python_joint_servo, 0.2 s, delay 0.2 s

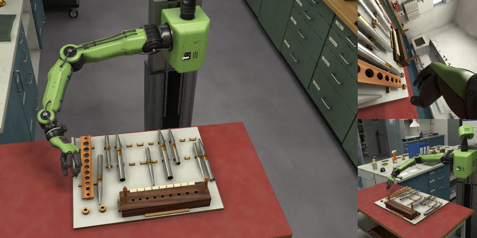R joints -22 87 68 37 46, 509 -597 1002, 65 -18 -74, 64 66 40, 26, tips 15 26 124, 24 67 126, 7 67 125, -10 40 66. Torso joints 698. Base. Camera 1490 -590 2167, -67 28 -68, 32 94 6
arm.servo_j([-0.382, 1.517, 1.189, 0.639, 0.800])
arm.gripper.move(0.026)
arm.move_thumb(0.015, 0.026, 0.124)
arm.move_index(0.024, 0.067, 0.126)
arm.move_middle(0.007, 0.067, 0.125)
arm.move_ring(-0.010, 0.040, 0.066)
torso.move(0.698)
base.move(0.000, 0.000, 0.000)

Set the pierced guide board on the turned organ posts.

arm.servo_j([-0.531, 1.690, 1.100, 0.948, 0.852])
arm.move_index(0.024, 0.067, 0.125)
arm.move_ring(-0.010, 0.039, 0.066)
